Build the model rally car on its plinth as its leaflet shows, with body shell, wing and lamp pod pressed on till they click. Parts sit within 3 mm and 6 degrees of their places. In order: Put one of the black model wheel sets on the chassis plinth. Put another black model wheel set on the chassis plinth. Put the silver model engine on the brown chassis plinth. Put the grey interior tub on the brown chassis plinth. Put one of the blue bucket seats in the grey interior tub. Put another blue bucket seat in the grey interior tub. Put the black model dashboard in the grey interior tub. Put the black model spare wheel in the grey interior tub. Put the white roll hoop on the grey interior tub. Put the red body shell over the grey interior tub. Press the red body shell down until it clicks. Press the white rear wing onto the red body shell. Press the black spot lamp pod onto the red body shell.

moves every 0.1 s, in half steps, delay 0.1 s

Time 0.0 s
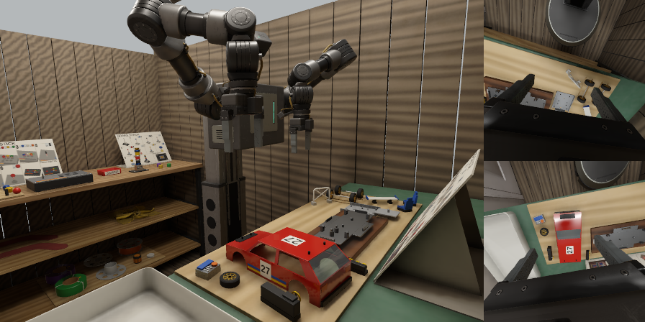C508 R502519423500600500563500578110e445434443 L560535527500600500562500578110e608438556

hold
B500500498
B500500494
B500500487
B500500479
B500500472
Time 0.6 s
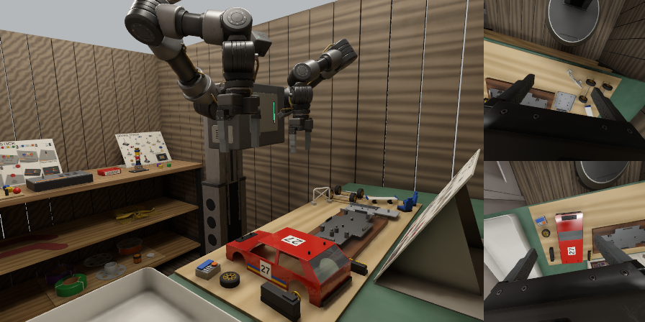C508 R497519423500600500565500576110e441434445 L559535525500600500565500576110e607438553

R496500500 B500500465
B500500459
B500500453
B500500447
B500500443
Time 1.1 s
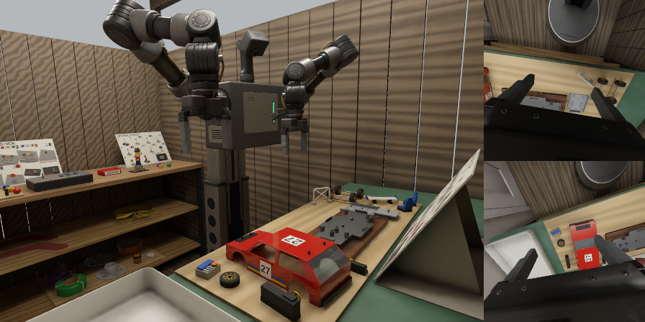C508 R473519426500600500576500565110e421434456 L550535517500600500576500565110e602438537

B500500437
R497500501 L498500499 B500500432
B500500428
B500500423
B500500420
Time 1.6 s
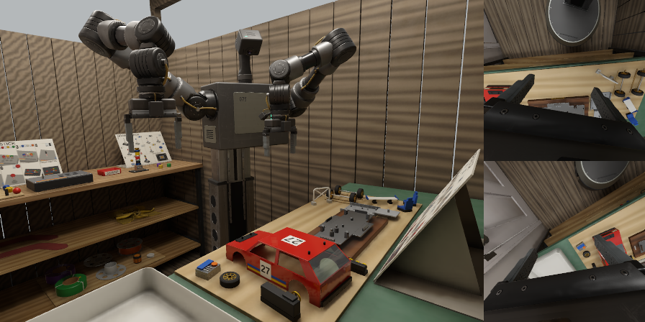C508 R440519435500600500588500547110e398434474 L535535507500600500588500547110e592438518

B500500417
B500500416
B500500414
B500500412
B500500410
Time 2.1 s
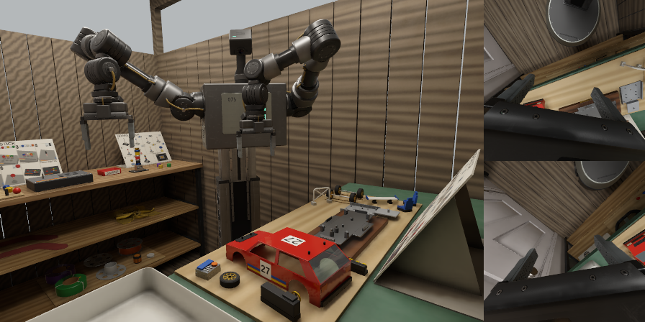C508 R396519464500600500599500515110e368434517 L509535500500600500599500516110e564438490

R499498502 L499498502 B500500410
B500500411
B500500411
B500500413
B500500416
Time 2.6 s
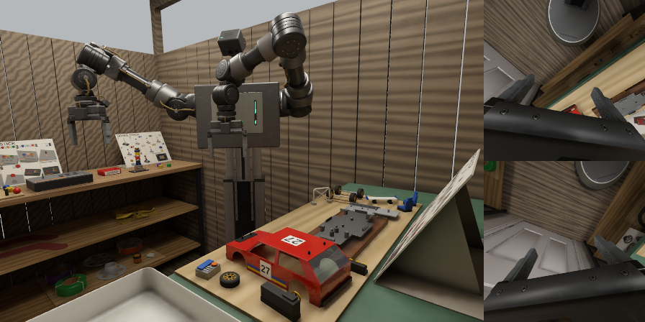C508 R364519503500600500599500483110e355434563 L483534502500600500599500483110e532438475

B500500418
B500500421
L502500501 B500500425
B500500428
B500500433
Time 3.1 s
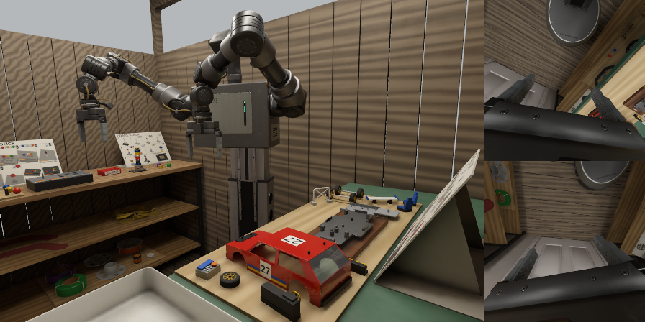C508 R349519544500600500590500456110e356434604 L462534510500600500590500457110e502438470

B500500438
R501500498 B500500444
R501500496 B500500449
B500500455
B500500460
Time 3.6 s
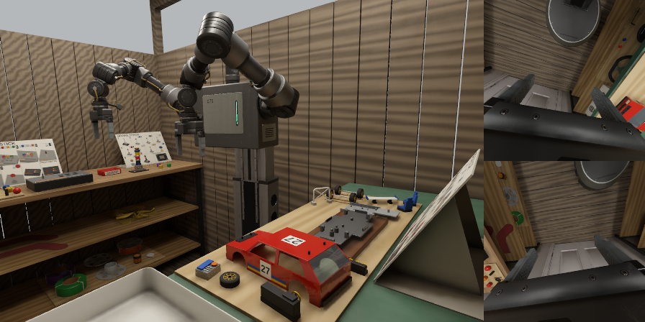C508 R345519575500600500580500439110e364434632 L450534519500600500580500440110e480438472

L503500499 B500500467
B500500474
R501498498 B500500481
R501498496 B500500487
L501500496
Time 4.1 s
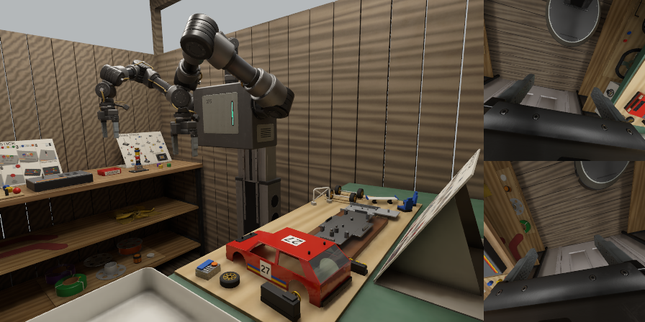C508 R345519588500600500574500433110e368434643 L445534524500600500574500433110e472438474

R501500496 B507500499
L501500498 B521500500
B536500500
B548500500
B556500500
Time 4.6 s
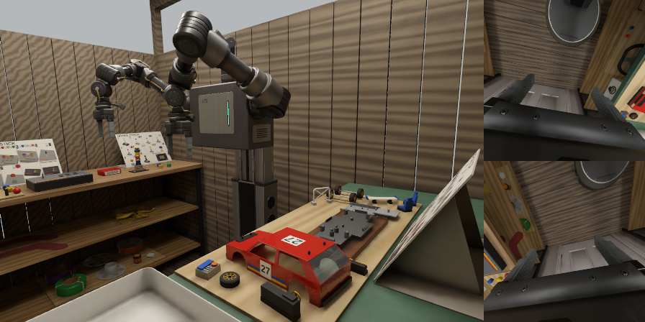C508 R337518580500600500574500432110e360434635 L436534515500600500574500433110e462438465

B560500500
B557500500
B549500500
B537500500
B522500500
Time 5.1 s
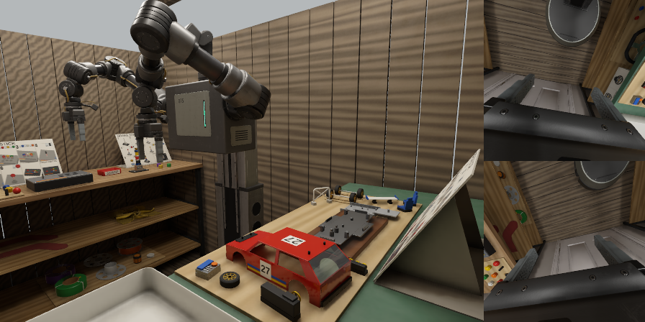C508 R317519559500600500574500432110e342434615 L417535494500600501574500433110e444438445

B508500501
B501500505
B499500513
B499500521
B500500529
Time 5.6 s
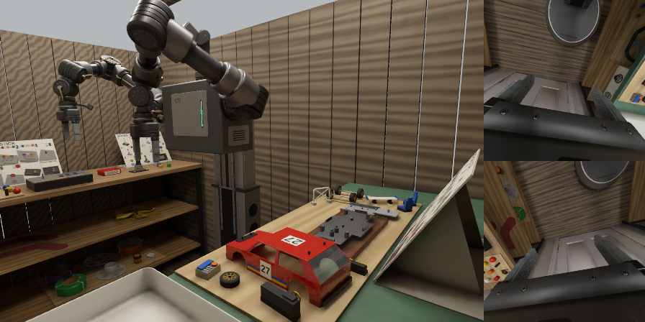C508 R317518554500600500576500435110e339434609 L418534492500600500576500435110e446438442

L498502493 B500500536
R500500496 B500500543
B500500549
B500500555
B500500561
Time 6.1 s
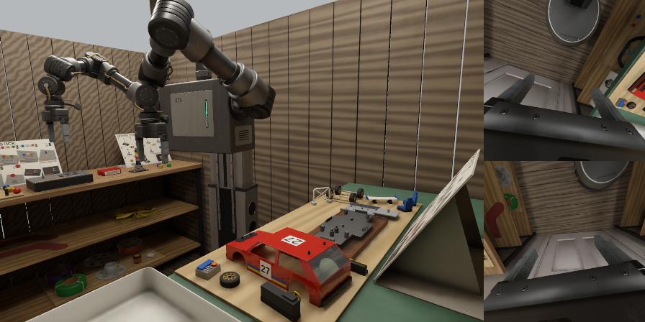C508 R318519528500600500585500447110e331434587 L428534483500600500585500448110e463438439

B500500567
R501500496 B500500570
L503500499 B500500574
B500500579
B500500582
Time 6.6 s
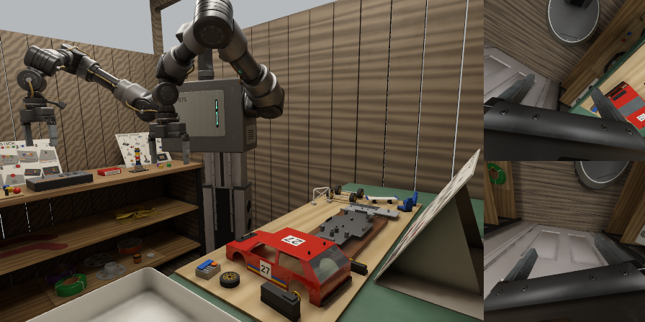C508 R328519488500600500596500471110e326434549 L446535474500600500596500472110e492438440

B500500585
B500500587
B500500587
B500500588
R502498501 B500500588
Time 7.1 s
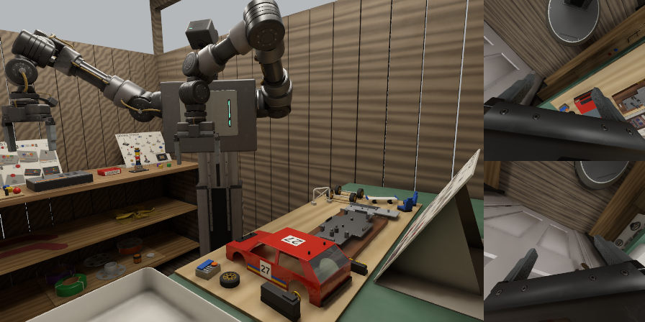C508 R351519451500600500600500499110e330434512 L468535469500600500600500499110e518438448

B500500588
B500500585
B500500585
B500500581
B500500578
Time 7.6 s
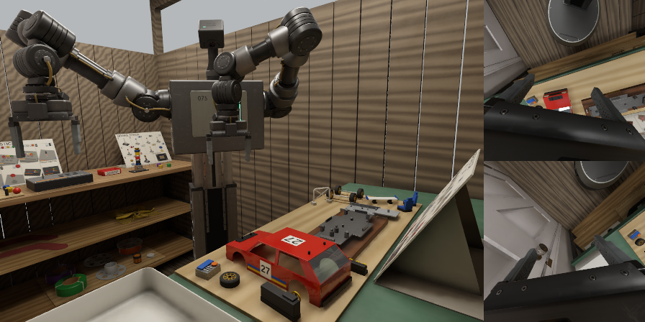C508 R391519415500600500595500532110e354434463 L495535472500600500594500533110e551438472

R499500502 B500500573
B500500569
B500500564
B500500559
B500500552
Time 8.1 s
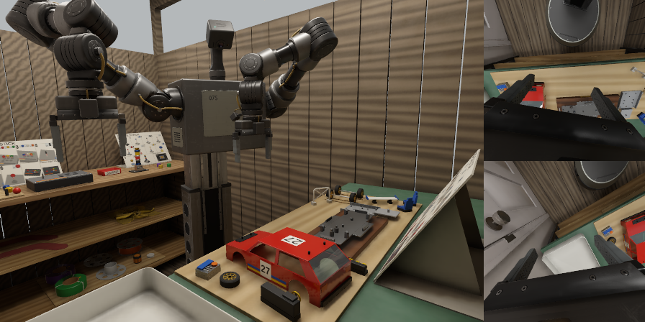C508 R425519400500600500584500554110e378434437 L513535480500600500584500555110e567438493

B500500546
R497498501 B500500540
B500500533
R497500501 L498500499 B500500526
B500500518
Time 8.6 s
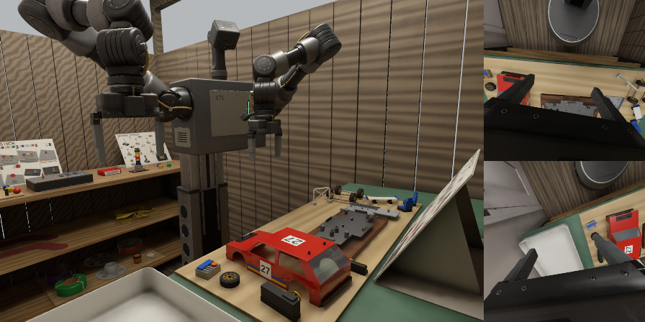C508 R445518395500600500576500565110e392434426 L521535486500600500576500565110e573438505

R497500501 B500500511
R496500500
hold
hold
hold
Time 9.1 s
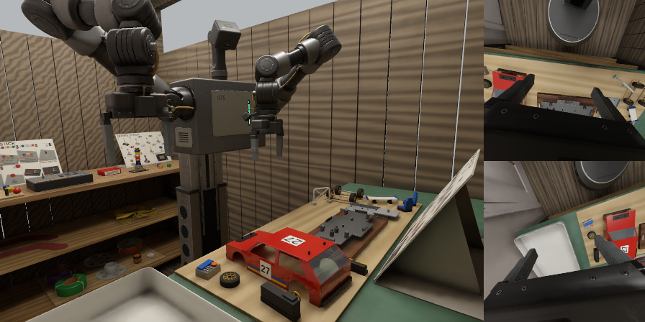C508 R448519394500600500574500567110e396434423 L523535487500600500574500567110e575438508

L500500500
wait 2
L502500501500498500460
L504500501500496500460
L512500502500490500460
L522500504500480500460
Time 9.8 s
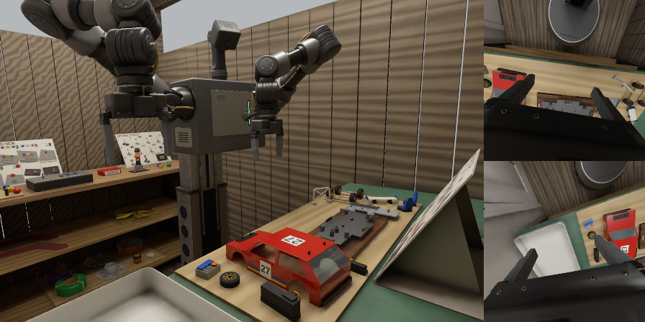C508 R448519394500600500574500567110e395434424 L523535487500600500573500568102e575438508

L539500509500462500460
L557500514500446500460
L576500519500430500460
L586500523500418500461
L586498527500414500500e567502560
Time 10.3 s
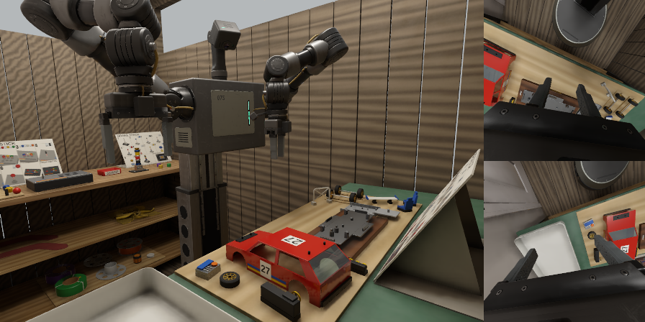C508 R448519394500600500574500567110e395434424 L536535490500600500538500592034e588440517

L583498530500414500500e561500563
L581498534500414500500e560502566
L582500536501410498500e559506568
L581500540501410498500e554508570
L582500543501410498500e552508576
